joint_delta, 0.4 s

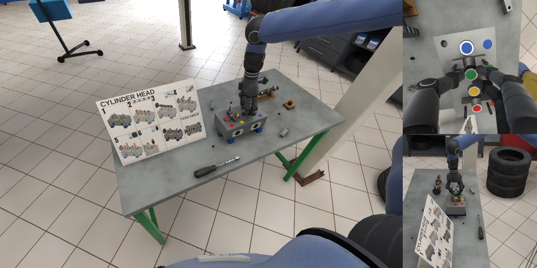R joints 111 47 -124 103 -72 10 -38, 745 -373 946, -5 -3 -100, -100 0 5, 18, tips 0 -21 176, 15 22 178, -15 16 178. Torso joints 726. Base. Head -12 49. Camera 133 -24 1538, 64 -13 -76, -21 -98 0

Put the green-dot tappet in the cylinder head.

R500500500500500500500505t500496500i500503500m500503500 B500500500
